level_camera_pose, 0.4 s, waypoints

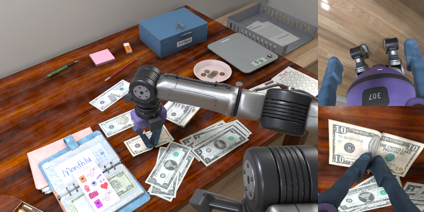R -49 711 616, 0 100 0, 89 0 45, 1. L 117 504 200, 0 100 0, 14 0 99, 100. Camera 725, -2 68 73, 100 4 0
R488678404500600500589500545001 L529626300500600500514500599100

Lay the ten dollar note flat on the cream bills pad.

R489672405501600499589500545000
